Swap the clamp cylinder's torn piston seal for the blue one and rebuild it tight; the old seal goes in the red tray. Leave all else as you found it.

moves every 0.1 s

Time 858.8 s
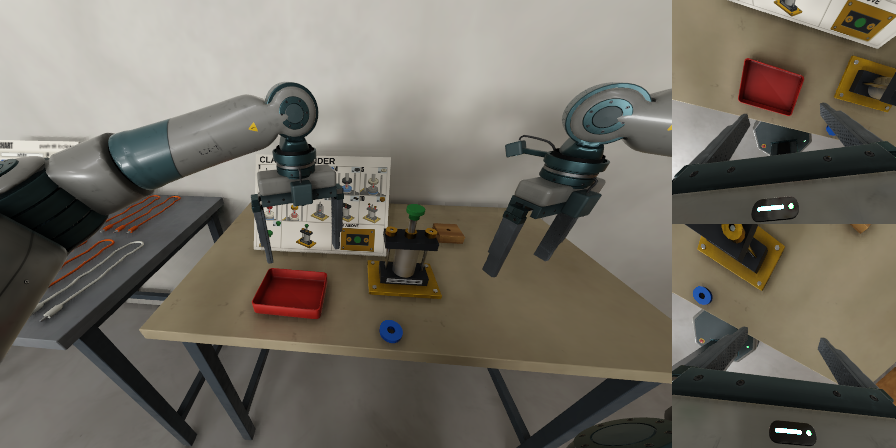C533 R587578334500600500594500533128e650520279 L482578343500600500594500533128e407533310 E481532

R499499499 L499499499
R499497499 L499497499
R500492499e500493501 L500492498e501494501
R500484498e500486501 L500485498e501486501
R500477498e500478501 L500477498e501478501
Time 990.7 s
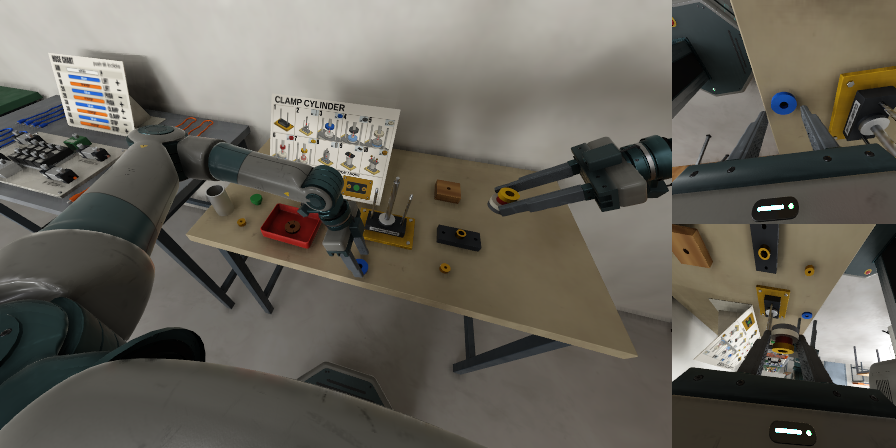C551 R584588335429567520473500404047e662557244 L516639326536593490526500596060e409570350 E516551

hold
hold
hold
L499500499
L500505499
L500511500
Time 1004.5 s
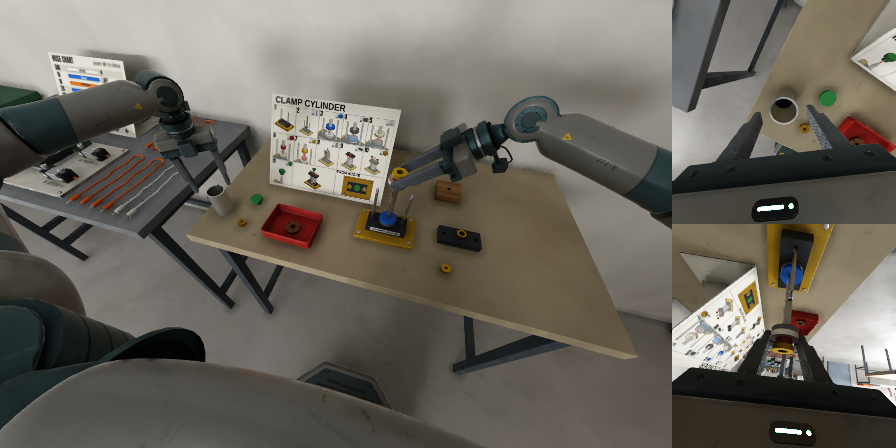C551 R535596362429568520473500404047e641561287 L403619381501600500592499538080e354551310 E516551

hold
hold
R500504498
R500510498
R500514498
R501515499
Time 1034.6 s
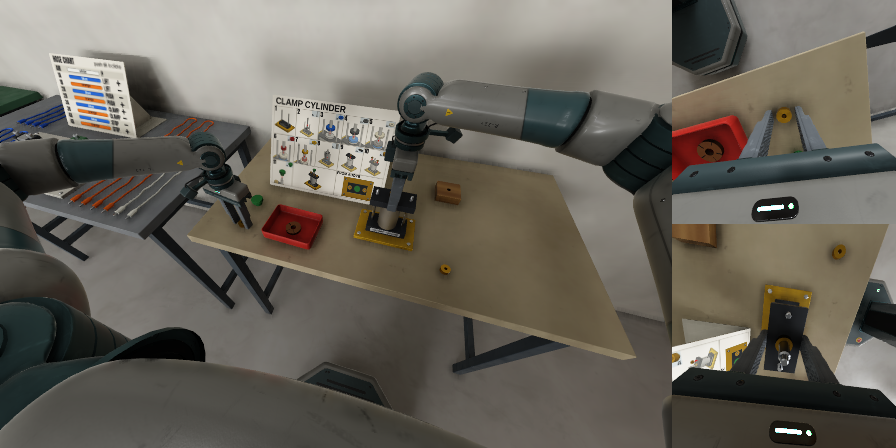C552 R538615361500600499473499404067e608542313 L423645365500600500409500542028e358557314 E516551

hold
hold
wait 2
R501497499 L501497499
R501487498 L504486499
R501474498 L510473499500499500500
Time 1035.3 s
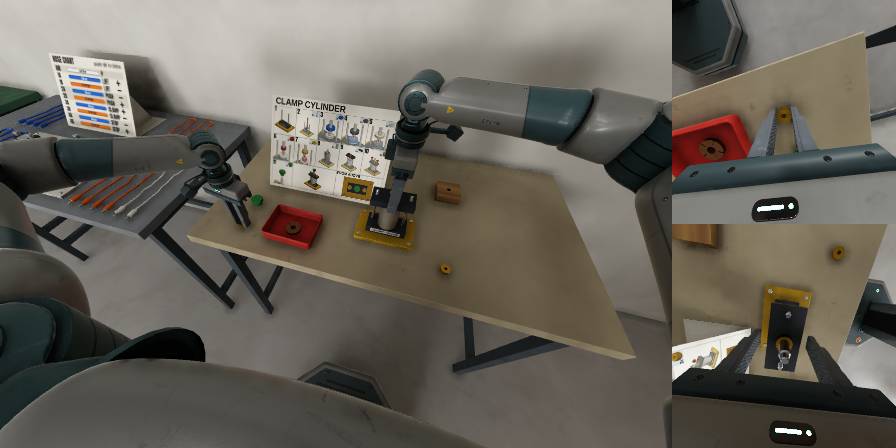C552 R538612361500600499473500404082e608542313 L423643365500600500409500542026e358556314 E516551

R504463494501498500500 L524466499500498500500
R510459489500495500500 L539467498500496500500e520489525
R520464479500490500500 L553471498500495500500
R531474470500485500500 L559473498500494501500
R536486464500482500500e538493474 L562474498500494500500
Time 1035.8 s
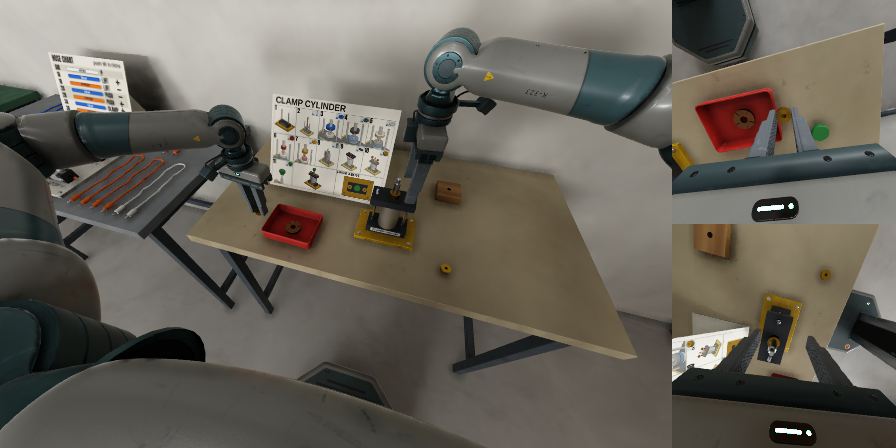C552 R545597354500600501486501401082e615533308 L443629365499600500407499536026e366551324 E516551

R537496462500480500500 L563474498500494500500
R535507463499479500500 L563474498500494500500
R532518465499479500500 L561475498500494500500
R530530469499479500500 L562475498500494500500
R528538471499479499500 L562474498500494500500e553485530
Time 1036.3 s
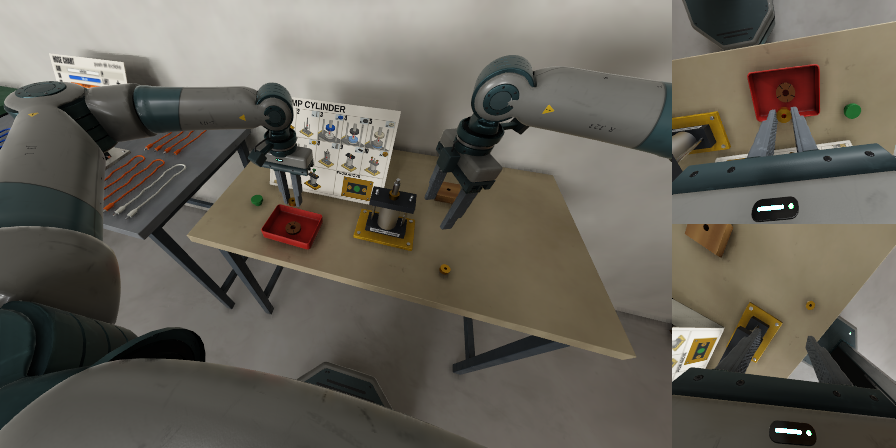C551 R558602341500600501515501401082e631537296 L467620365499600500404499528026e386548341 E516551

R527545473499479499500 L563474498500494499500
R525548473499479500500 L562474498500494499500
R525549474500479500500e524529475 L561474498500494499500
R524549474500480500500e520527476 L561474497500494500500
R521548478500482500500e517527478 L562475498501494500500
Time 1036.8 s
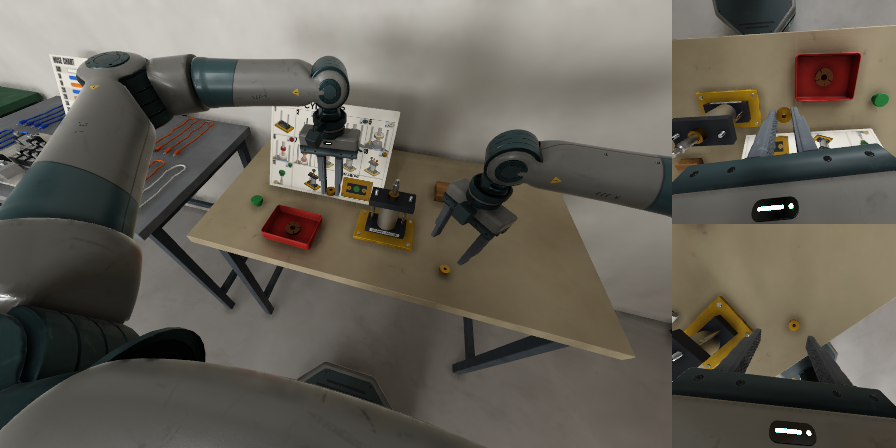C551 R571626328500600500549500413082e642550285 L497608365499600499402500517026e411541351 E516551

R516546482500486500500e512526483 L562475498501494500500
R509537489500491500500 L560475499501494500500
R504527494 L556477498500494499500
R500515497 L547486498500495499500
L535497498
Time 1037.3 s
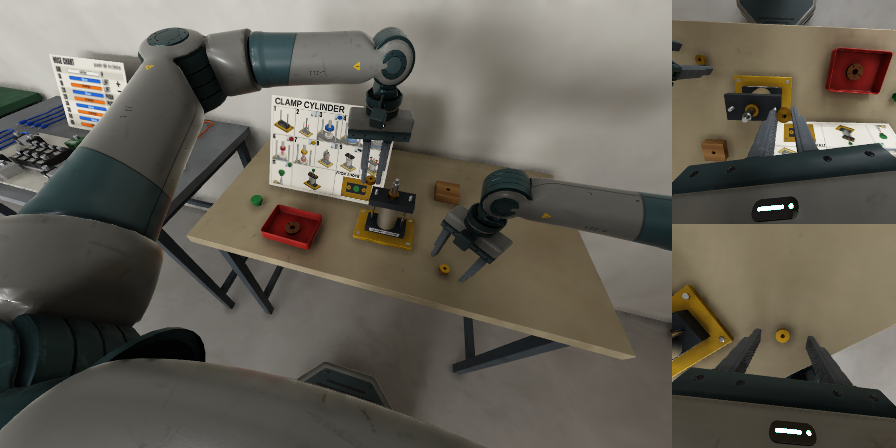C551 R574640325500600500558500418082e645558281 L522599365499600499400499509026e436534355 E516551

L520508499501498499500
L508513499
L501511499
L499505499500500500500
R499499500
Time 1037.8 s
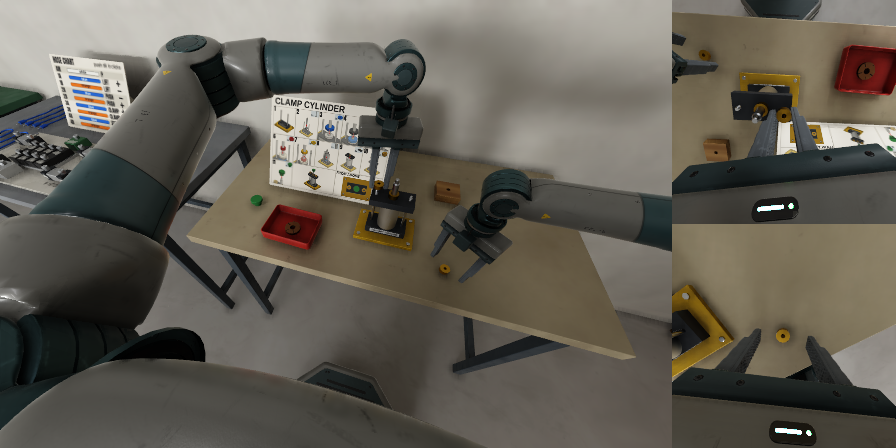C552 R574640325500600500558500418082e645559280 L526603365500600500400500507026e441536356 E516551

hold
hold
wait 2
R498499499 L498499499
R497499500 L496499499
hold
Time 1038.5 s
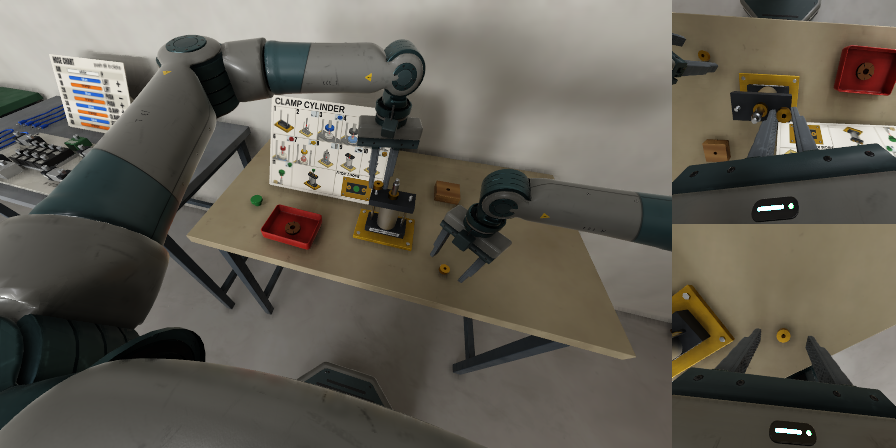C551 R574640325500600500558500418082e645559281 L526603365499600500400499508026e441536356 E516551

hold
hold
hold
L500500499
hold
L500501500
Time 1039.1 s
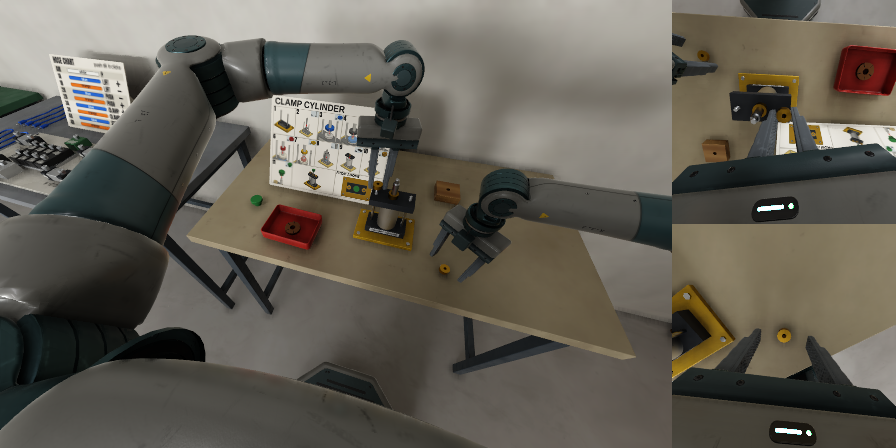C552 R573640325500600500558500418082e645559281 L525603365499600500400499508026e441537356 E516551

L500501500
L500503499
L500505499
L499506499
L499506499
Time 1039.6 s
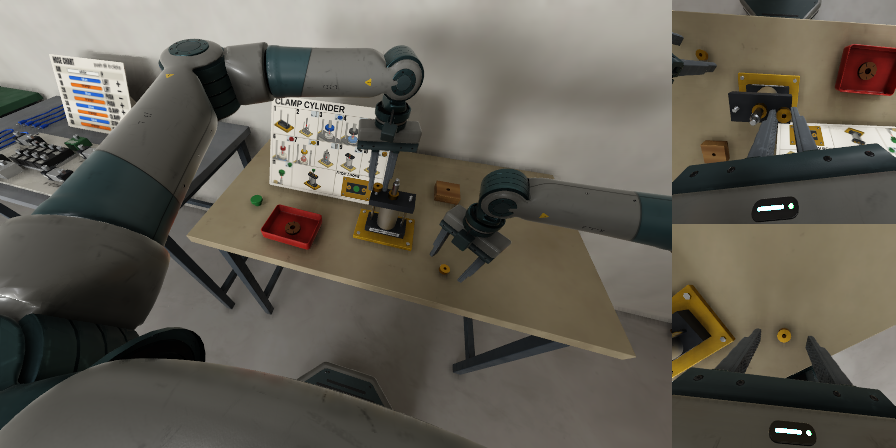C552 R573640325500600500558500418082e645559281 L526606365499600500400499508026e441538356 E516551

hold
hold
L499499499
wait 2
L499500499
L499501499
L499503499
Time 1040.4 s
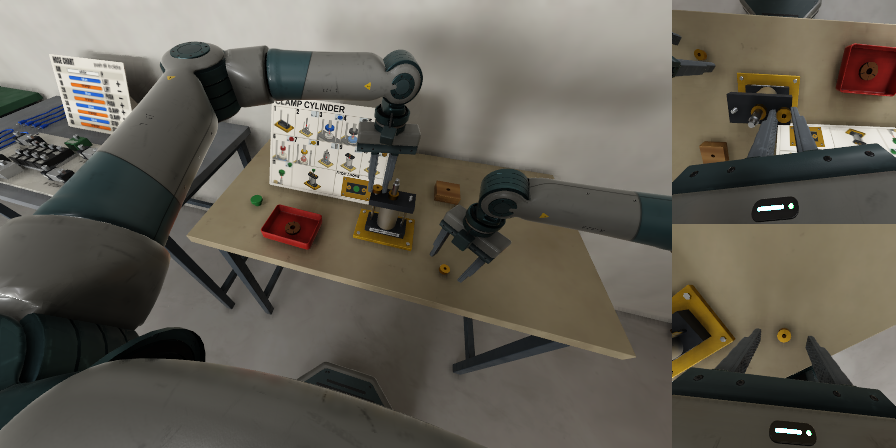C552 R573640325500600500558500418082e645559281 L526607365499600500400499508026e441539356 E516551

L499503499500503500500
L499502499500521500500
L499501499500542500500
L499501499500557500500
L499501499500562500500e501503500
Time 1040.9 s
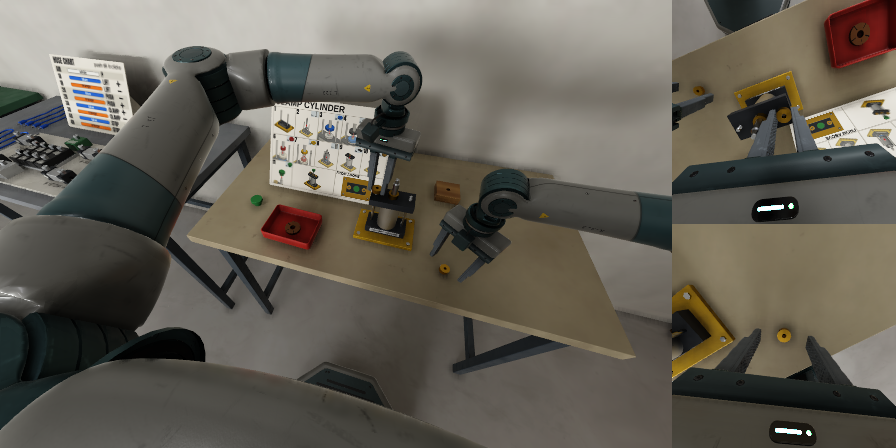C551 R573640325500600500558500418082e645559281 L526607365500600500416499554026e441540356 E516551

L499501499500563500500
L499501499500563500500
L499501499500563500500
L499501499500564500500
L499501499500564500500
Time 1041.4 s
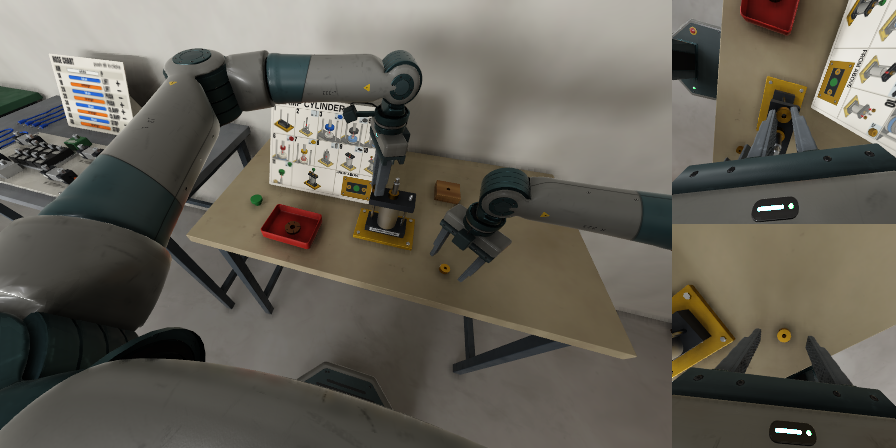C551 R573639325500600500558500418082e645558281 L526607365500600501497499600026e441541356 E516551

L499501499500563500500
L499501499500563500500
L499501499500563500500
L499501499500564500500
L499501499500564500500e501502500
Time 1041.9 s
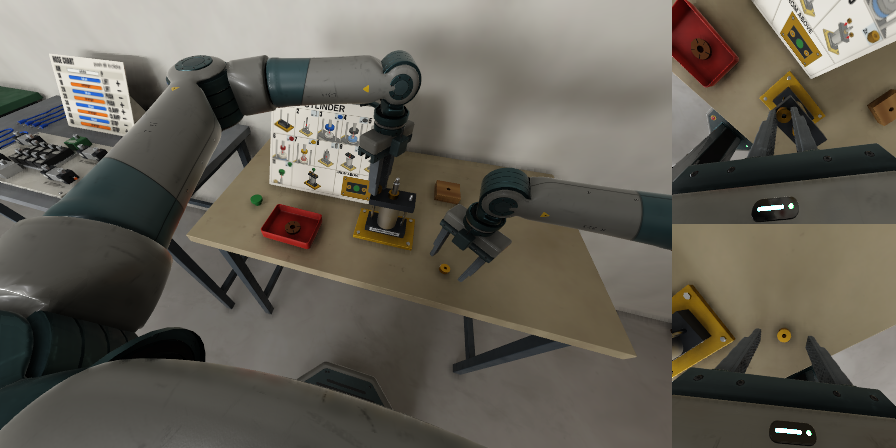C551 R573639325500600500558500418082e645558281 L526607365500600500574499567026e441543357 E516551

L499501499500563500500
L499501499500563500500
L499501500500563500500
L499501500500563500500
L500501500500563500500
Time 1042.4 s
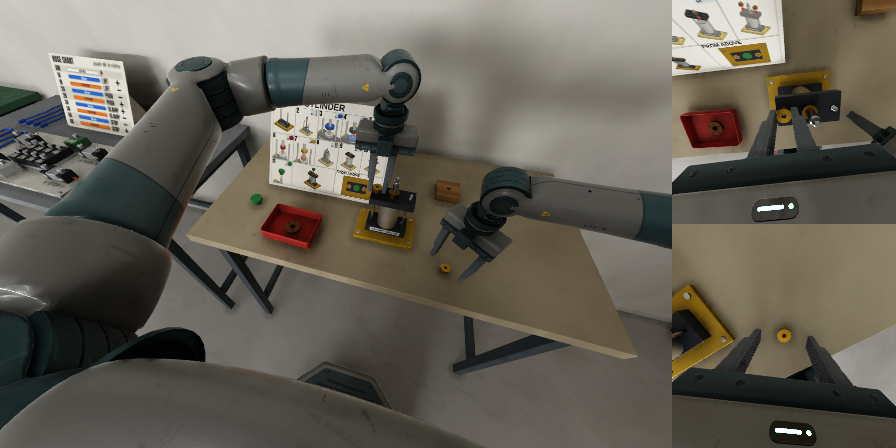C551 R573639325500600500558500418082e645558281 L526606365501600500595499468026e441544357 E516551

L500501500500563500500
L500501499500564500500
L500501499500560500500
L500501499500542500500e501500500
L500501499500521500500
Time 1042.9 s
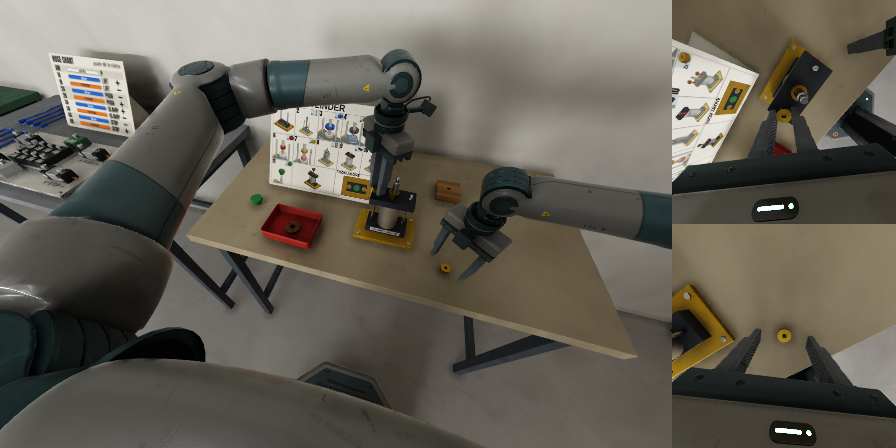C551 R574639325500600500558500418082e645558281 L526607365500600499541499409026e441545357 E516551

hold
L500501499500502500500
hold
hold
L500500499500500500514
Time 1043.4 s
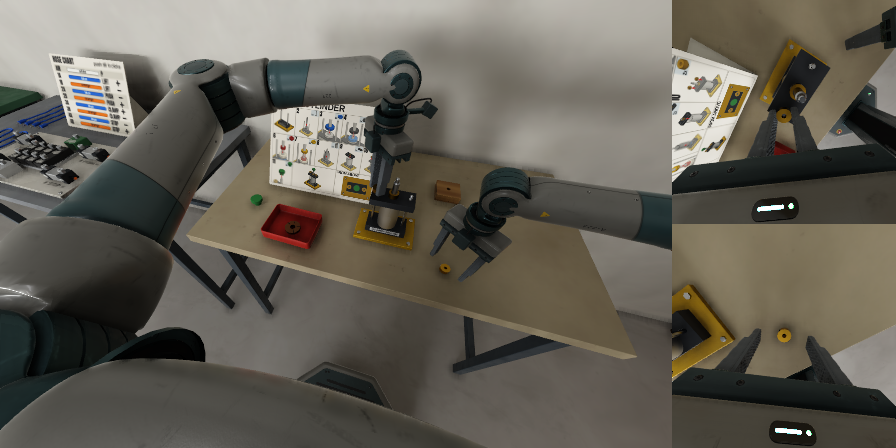C551 R574639325500600500558500418082e645558281 L526607365500600499538500407026e441545357 E516551

L500499499500500500510
hold
L499498499500497500500
L499498499500478500500
L499499499501457500500
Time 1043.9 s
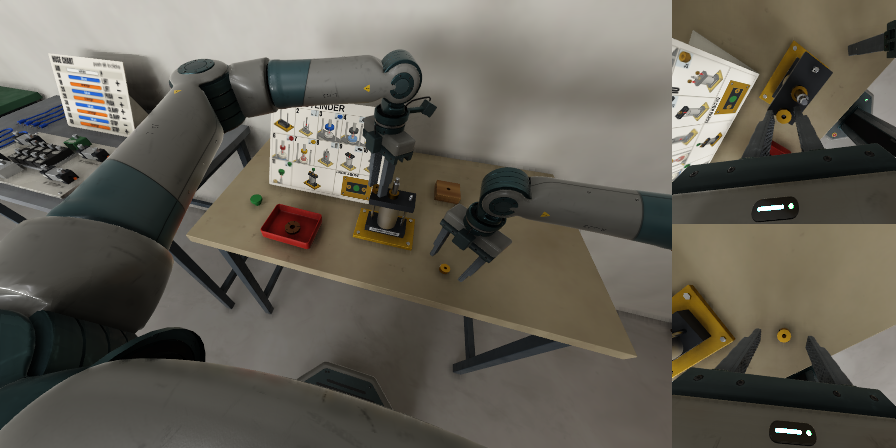C551 R573639325500600500558500418082e645558281 L526607365500600499551500414036e441544356 E516551

L499499499501443500500
L499499499500438500500
L499499499500437499500
L499499499500436500500
L499499499500436500500
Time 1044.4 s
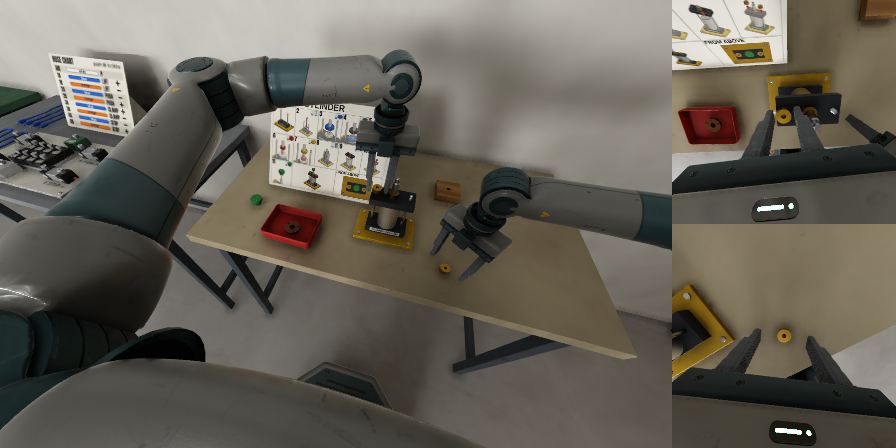C552 R573639325500600500558500418082e645558281 L526607365500600500598500482036e441544356 E516551

L499499499500436500500
L499500499500437500500
L499500499500437500500
L499499499500437500500e502496500
L499499499501436500500
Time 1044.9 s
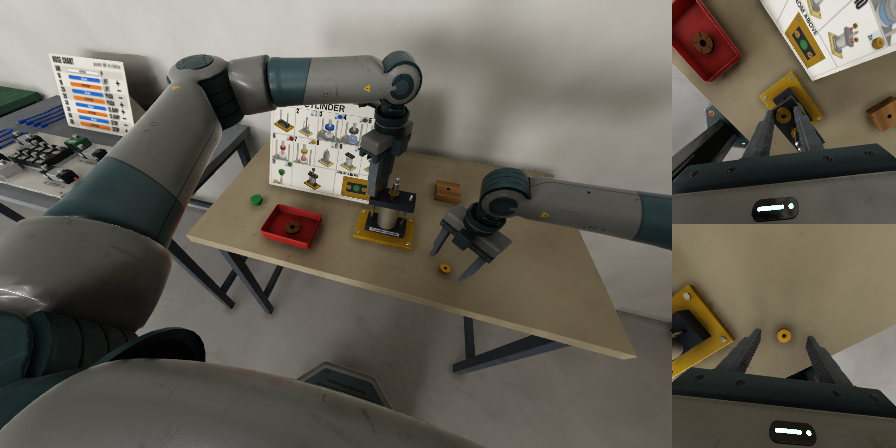C552 R573640325500600500558500418082e645559281 L526607365500600500562500578036e441543356 E516551

L499499499501436500500
L499499499501436500500
L499499499500437499500
L499499499500437499500
L498499499500437500500e501494499
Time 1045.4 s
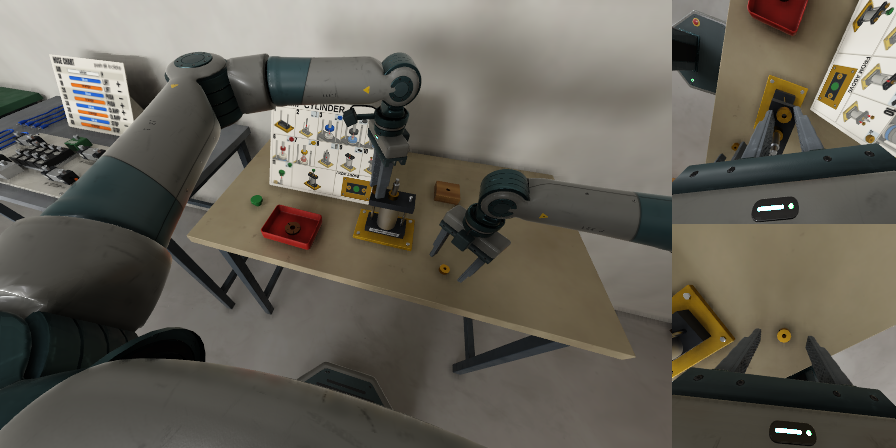C552 R573640325500600500558500418082e645559281 L526608365500600500470500595036e441542356 E516551

L499499499500436500500
L499499499500436500500
L499499499500436500500
L499499500501437500500
L499499500501437500500
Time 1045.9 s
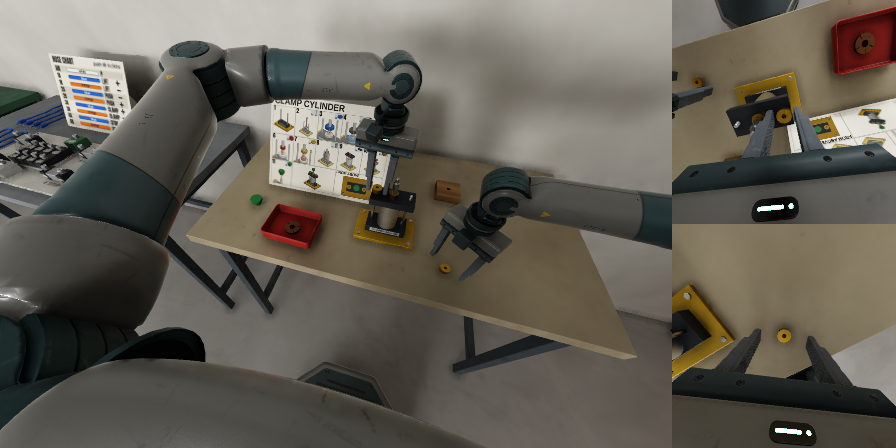C552 R573639325500600500558500418082e645558281 L526607365500600500404500527036e441538356 E516551

L499499499500437500500
L499499499500436500500
L499499499500436500500
L499499499500436500500
L499499498500437500500
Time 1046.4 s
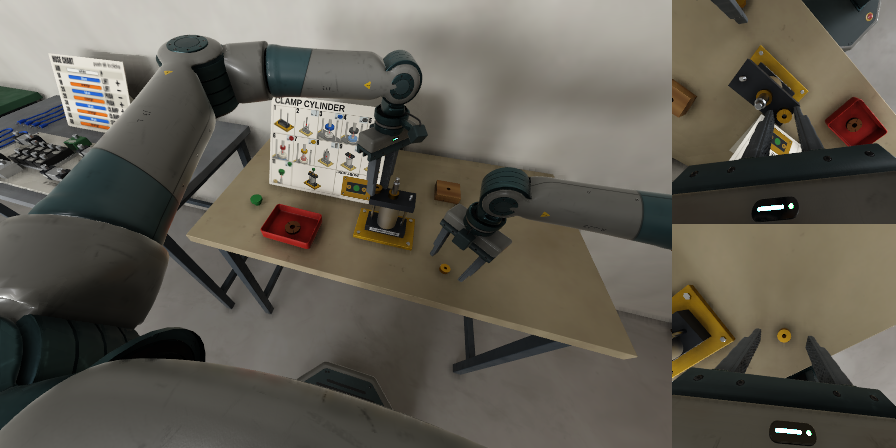C552 R573639325500600500558500418082e645558281 L526607365500600500424500435036e441536356 E516551

L499499499500440500500
L499499499500458500500
Le502497500
L499499499500494500500
hold
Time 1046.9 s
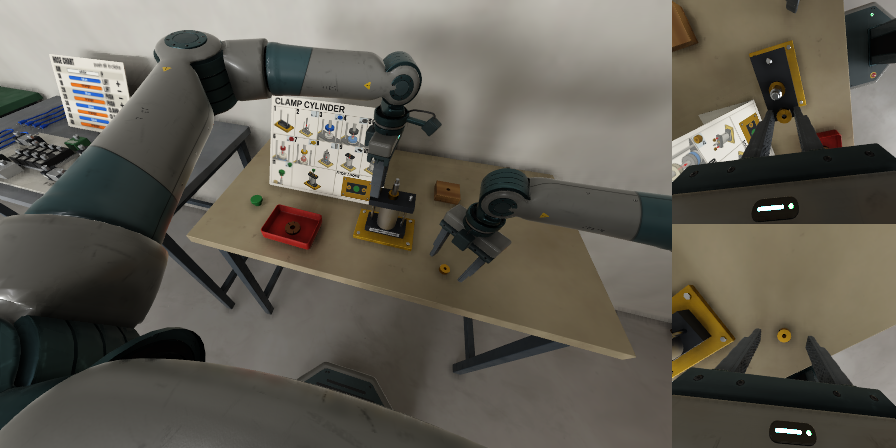C551 R573640325500600500558500418082e645559281 L526608365500600500462500408036e441535355 E516551

hold
L499499499500500500464
hold
hold
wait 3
L499499499500504500500
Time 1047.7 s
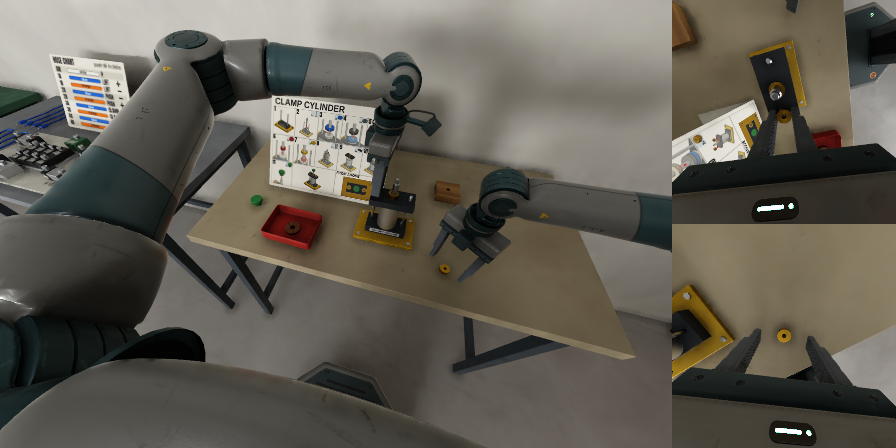C551 R573640325500600500558500418082e645559281 L526608365500600500462500408026e441535355 E516551

L499499499500522500500
L499499499500543500500
L499499499500558500500
L499499499500562500500
L499499499500563500500
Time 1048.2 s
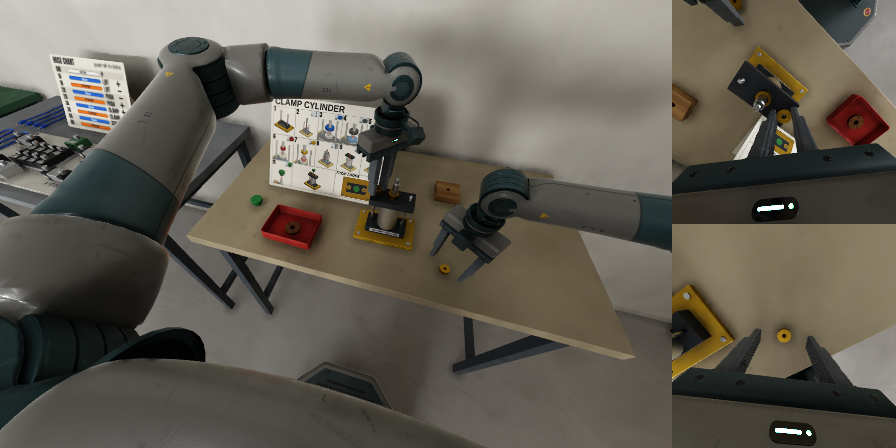C551 R573640325500600500558500418082e645559281 L526608365500600500411500455026e441537356 E516551

L499499499500563500500
L499499500500564500500
L499499500500564500500
L499499500500564500500e501503500
L500499500500564500500
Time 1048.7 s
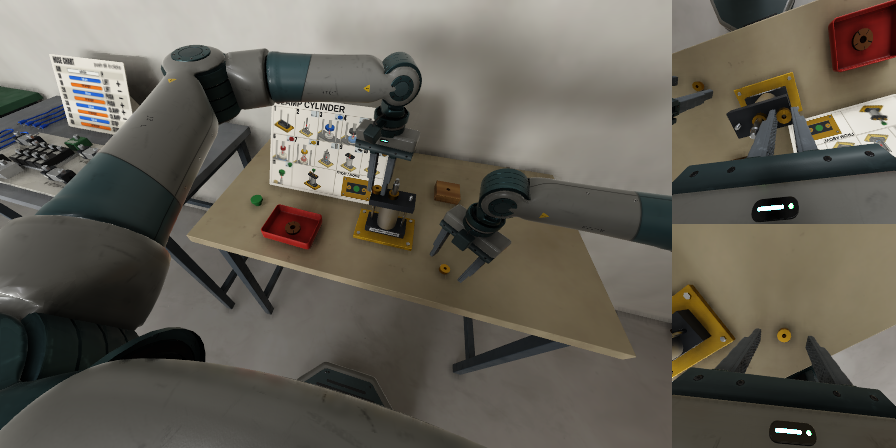C551 R573640325500600500558500418082e645559281 L526608365500600500409500541026e441540356 E516551

L500499500500563500500
L500499500500563500500
L500499499500563500500
L500499499500564500500
L500499499500564500500
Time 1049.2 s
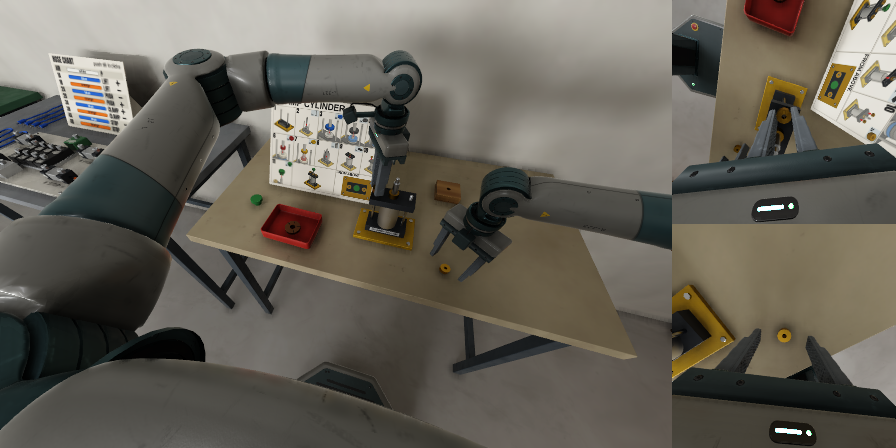C552 R573639325500600500558500418082e645558281 L526607365500600500493500600026e441541356 E516551

R499499499 L500499499500564500500
L500499499500564500500e500502500
L500499499500564500500
L500499499500564500500
L500499499500563500500
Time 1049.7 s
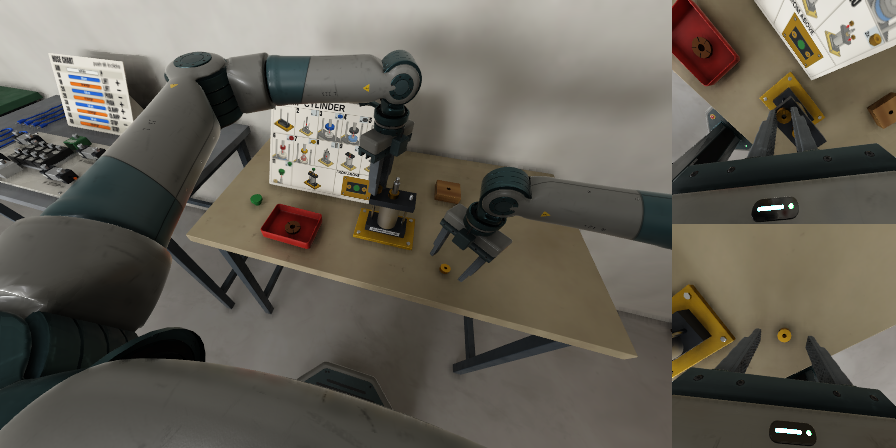C552 R573639325500600500558500418082e645558281 L526607365500600501573500569026e441542356 E516551

L500499499500563500500
L500499499499564500500
L500499499499564500500
L500499498500564500500
L500499498500563500500e501501500
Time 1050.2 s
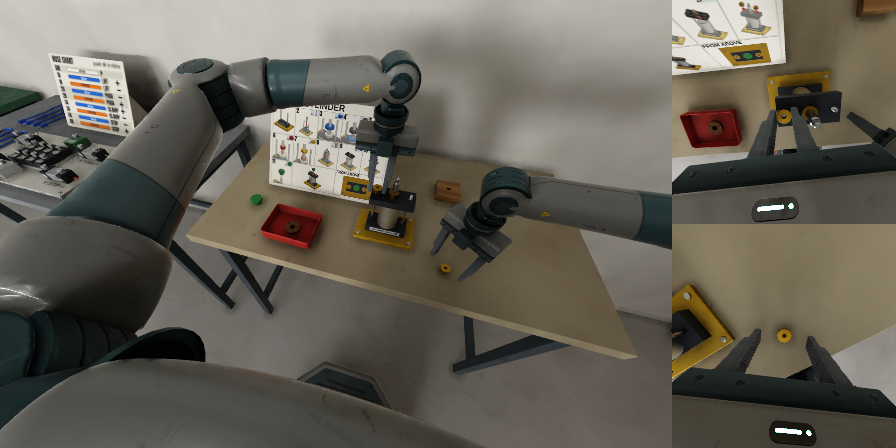C552 R573639325500600500558500418082e645558281 L526607365500600500598500478026e441544356 E516551

L499499498500564500500
L499499498500564500500
L499499499500560500500
L499499499500542500500
hold
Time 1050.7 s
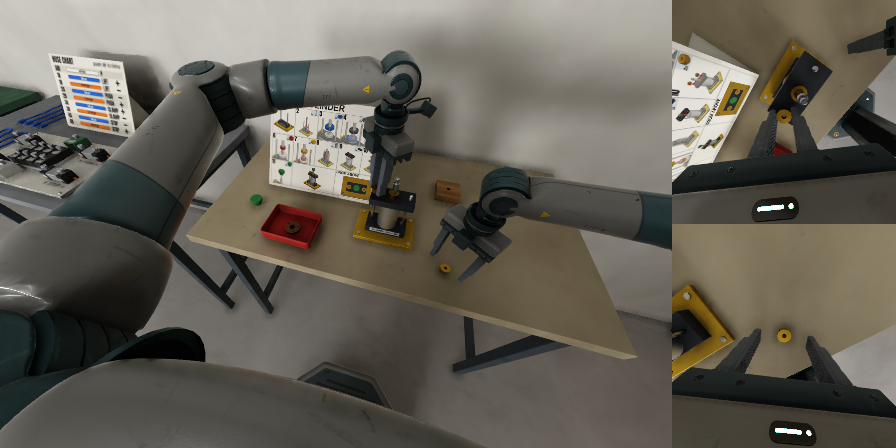C552 R573639325500600500558500418082e645558281 L526607365500600500543500410026e441545356 E516551

hold
hold
hold
L499499499500500500514
L499499499500500500510
hold
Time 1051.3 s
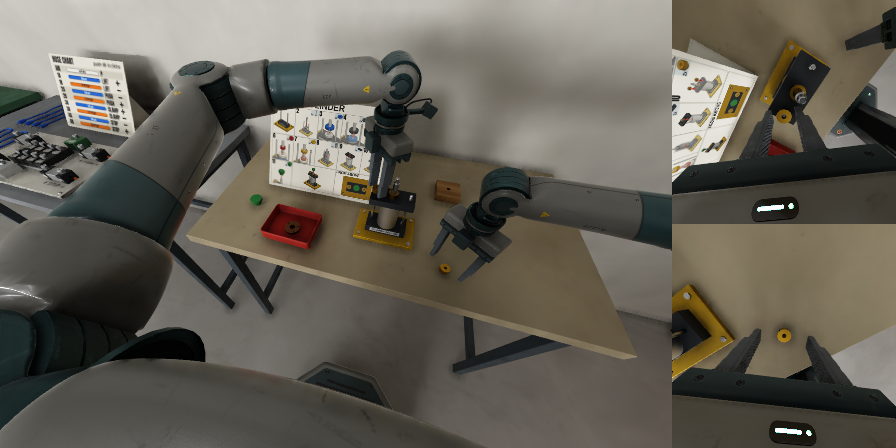C552 R573639325500600500558500418082e645558281 L526607365500600500538500407036e441545356 E516551

hold
hold
hold
L499499499500488500500
L499499499500468500500
L499499499500449500500
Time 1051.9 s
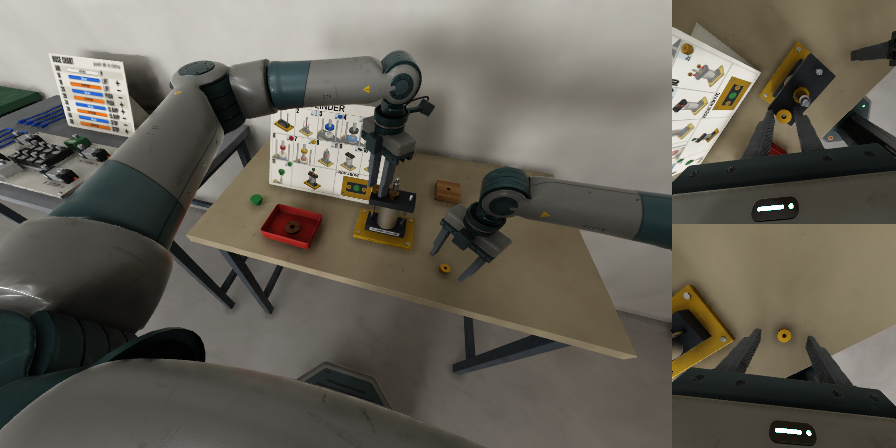C552 R573639325500600500558500418082e645558281 L526607365500600500558500418036e441545356 E516551

L499499499500439500500
L499499499500437500500
L499499499500437500500
L499499499500437500500e502496500
L499499499500436500500
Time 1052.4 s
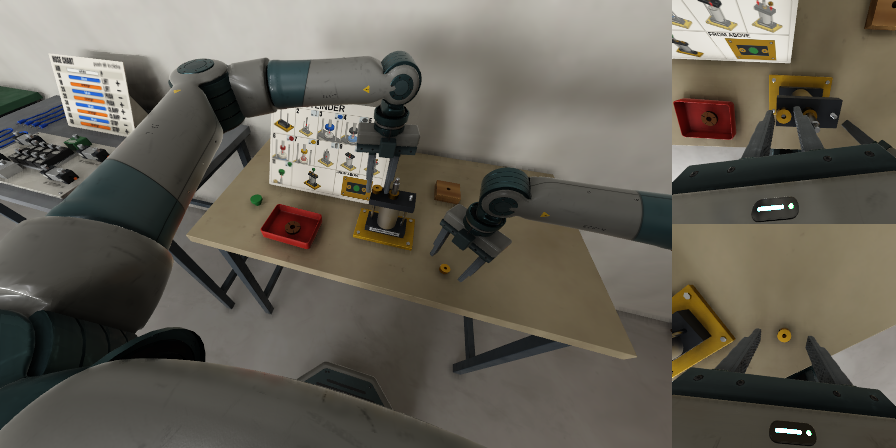C552 R573640325500600500558500418082e645559281 L526607365500600500600500501036e441545356 E516551

L499499499501436500500
L499500499500436500500
L499499499500437500500
L499499499500437499500
L499499499501437500500
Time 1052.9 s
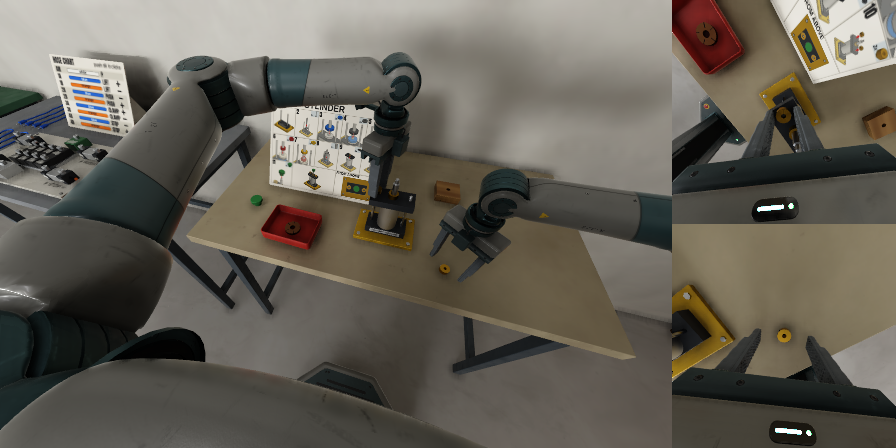C552 R573640325500600500558500418082e645559281 L526608365500600500554500584036e441543356 E516551

L499499499501436500500e502496500
L499499499500436500500
L499499499500436499500
L499500499500436500500
L499499499500437500500e502494499
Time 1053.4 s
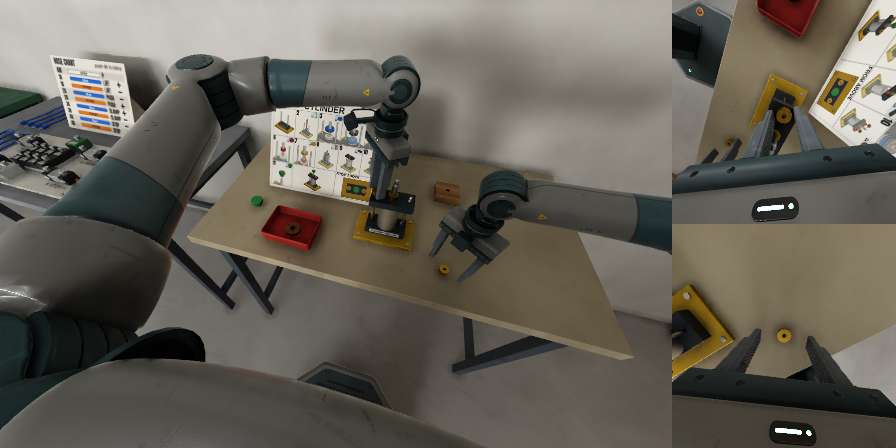C551 R573641325500600500558500418082e645559281 L526609365500600500460500592036e441543356 E516551

L499499499500437500500
L499498499501437500500
L499499499500436500500
L499499499500436500500
L499499499500436500500
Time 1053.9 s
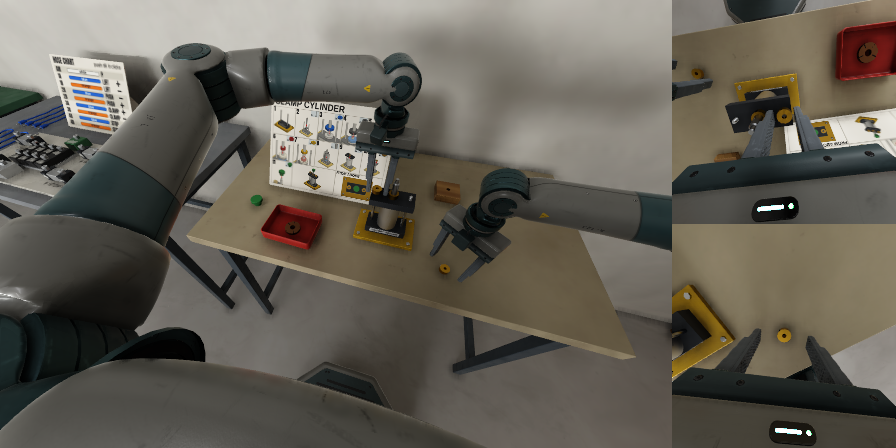C551 R573640325500600500558500418082e645559281 L526608365500600500404500527036e441539356 E516551

L499499499501437500500
L499499499501437500500
L499499499500437500500
L499499499500436500500
L499499499500436500500
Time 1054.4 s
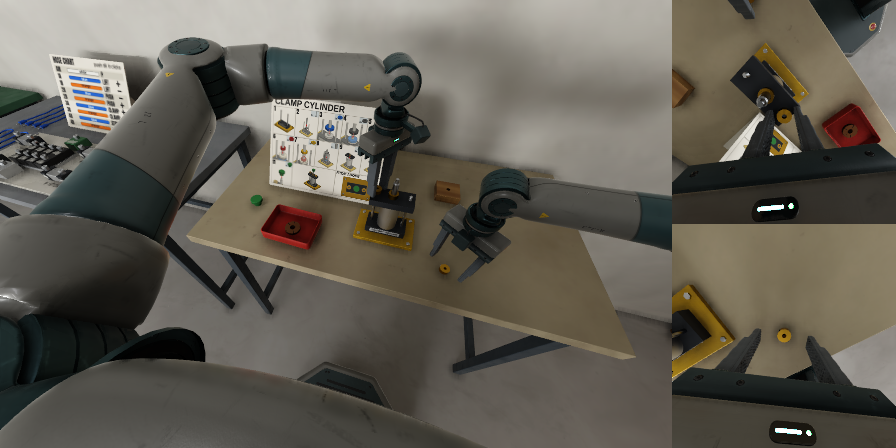C551 R573640325500600500558500418082e645559281 L526608365500600500431500428036e441537356 E516551

L499499499500448500500e501493499
L499499499500469500500
hold
hold
hold
L499499499500500500464
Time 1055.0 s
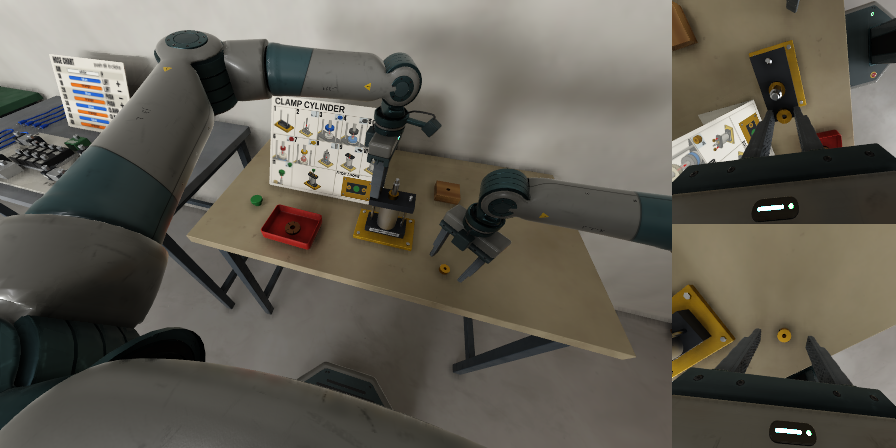C552 R573640325500600500558500418082e645559281 L526608365500600500462500408036e441535355 E516551

hold
hold
hold
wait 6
L499499499500504500500
L499499499500522500500
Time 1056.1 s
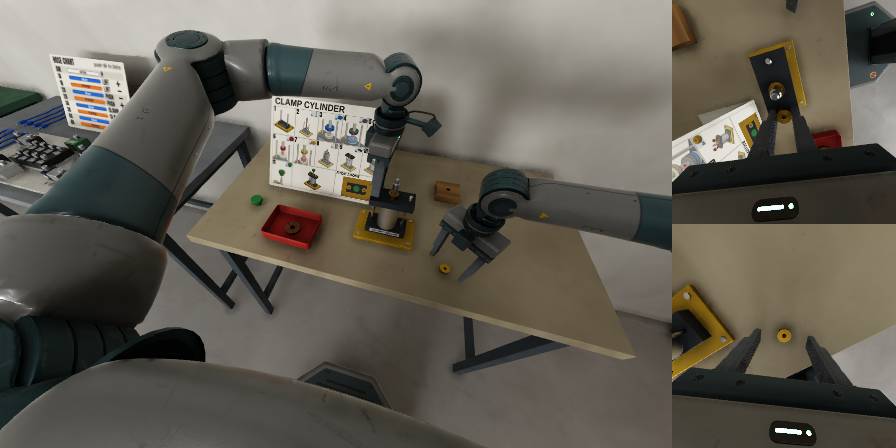C551 R573640325500600500558500418082e645559281 L526608365500600500461500408026e441535355 E516551

L499499499500543500500
L499499499500557500500
L499499499500562500500
L499499500500563500500
L499499500500564500500
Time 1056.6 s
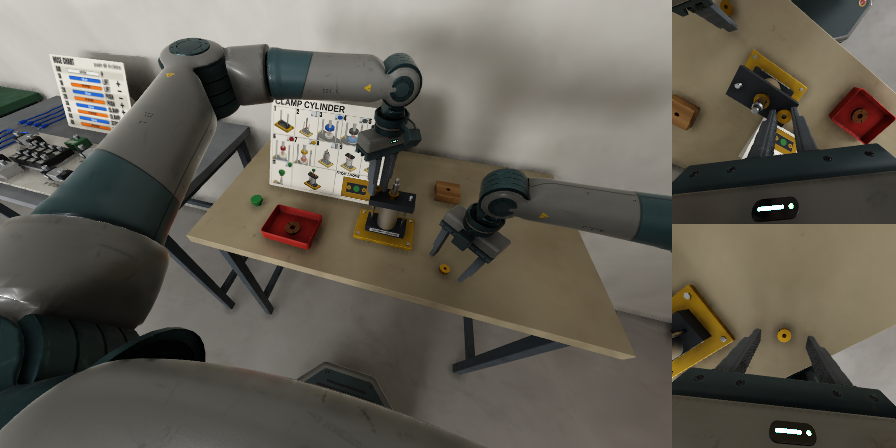C551 R573640325500600500558500418082e645559281 L526608365499600500407499464026e441538356 E516551

L499499500500564500500
L499499500500564500500
L499499500500564500500
L500499500500563500500
L500499500500563500500
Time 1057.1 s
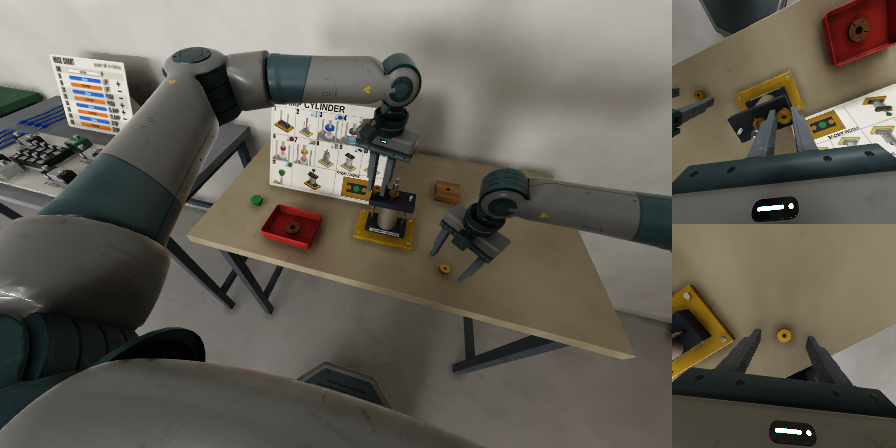C551 R573640325500600500558500418082e645559281 L526608365500600500418499558026e441541356 E516551

L500499500500563500500e501502500
L500499500500564500500
L500499499500564500500
L500499499500564500500
L500499499500564500500
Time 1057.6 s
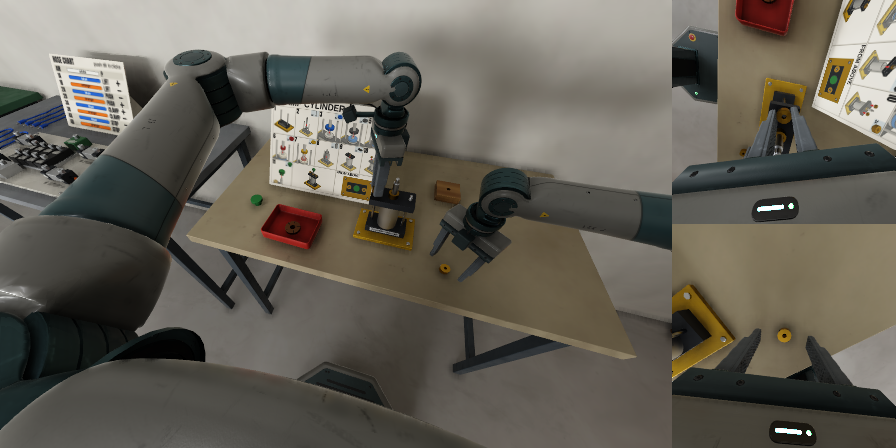C551 R573640325500600500558500418082e645558281 L526608365500600500503500600026e441541356 E516551

L500499499500564500500
L500499499500564500500
L500499499500563500500
L500499499500563500500
L500499499500564500500
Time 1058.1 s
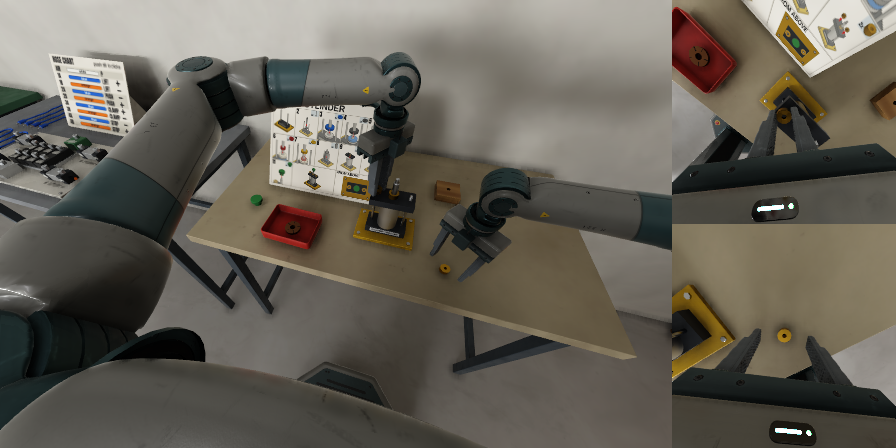C552 R573640325500600500558500418082e645558281 L526608365500600501584500554026e441544356 E516551

L500499498499564500500e501501500
L500499498499564500500
L500499498500563500500
L500499498500564500500
L499499498500564500500
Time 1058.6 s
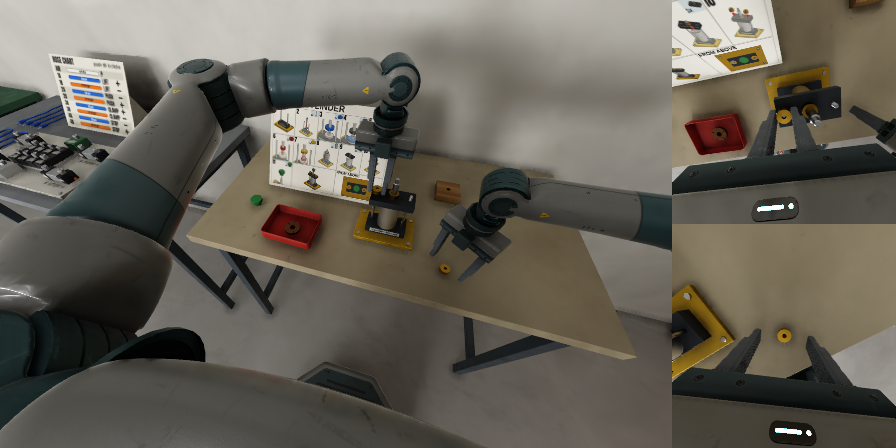C552 R573640325500600500558500418082e645559281 L526608365500600500591500460026e441545356 E516551

L499499498500564500500
L499499498500560500500
L499499499500542500500
hold
L499499499500506500500
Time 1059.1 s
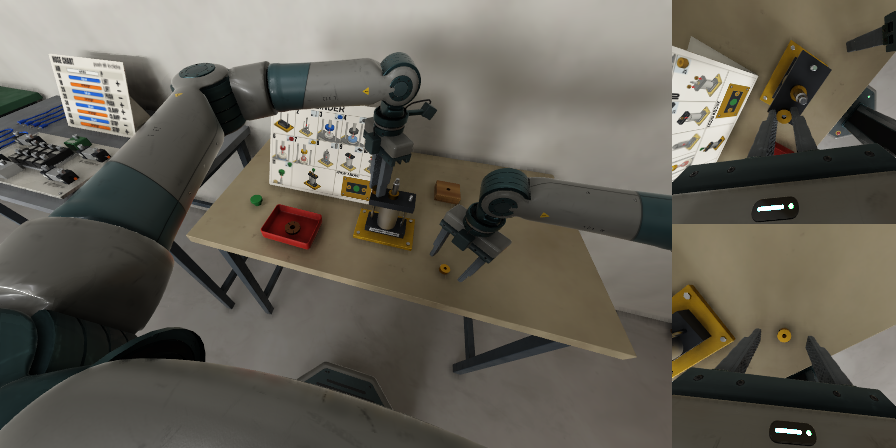C552 R573640325500600500558500418082e645559281 L526608365500600500539500408026e441546356 E516551

hold
hold
L499499499500500500514
L499499499500500500510
hold
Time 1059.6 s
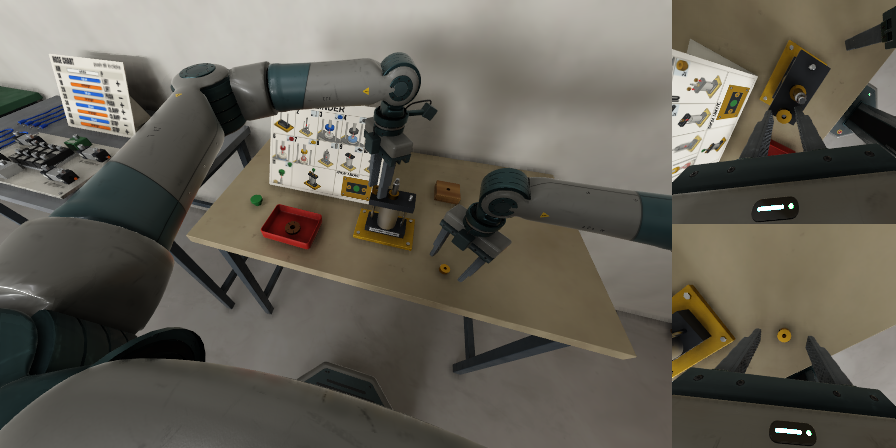C551 R573640325500600500558500418082e645559281 L526608365500600500538500407040e441546357 E516551

hold
hold
L499499499500500500506
L499499499500496500500
L499499499500478500500
